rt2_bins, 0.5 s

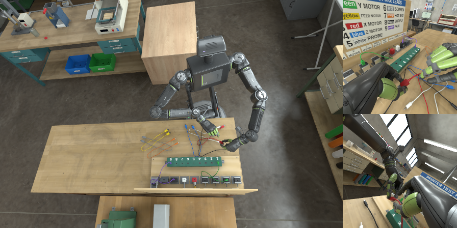R 484 -98 178, 60 27 -76, 69 30 65, 13, tips 15 27 124, 16 67 126, 6 43 74, -10 40 66, -22 39 59. L 549 -69 138, -52 -38 -77, -62 78 4, 2, tips 20 -35 125, 19 -59 126, 7 -45 63, -10 -43 56, -22 -42 51. Base. Camera 886 -349 1492, -46 -1 -89, 26 96 -15

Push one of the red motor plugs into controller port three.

0 151 134 115 136 111 142 222 128 128 128 128 128 128 128 128 128 128 128 128 128 128 128 128 128 128 128 128 128 255 127 129 128 128 128 128 128 128 128 128 128 128 128 128 128 128 128 128
